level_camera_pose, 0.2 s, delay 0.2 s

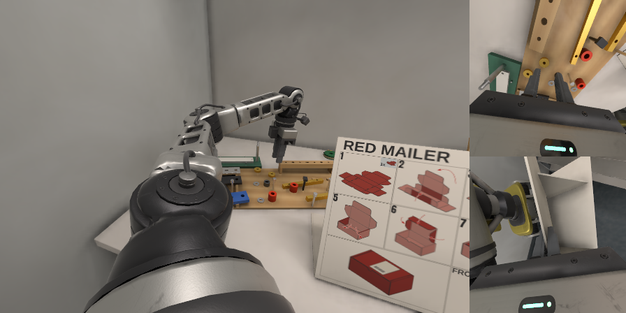R 224 232 -140, -54 82 20, 83 49 25, 3. L 154 308 556, -8 100 -2, 15 -1 -99, 29. Base. Head 74 29. Camera 406, 0 48 88, 100 0 0
R556558215446582520583549525003 L539577389492600498515499401029 B500500500 E500500

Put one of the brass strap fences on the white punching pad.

R556558215445581520583550525000 L561578379500600500521500402029
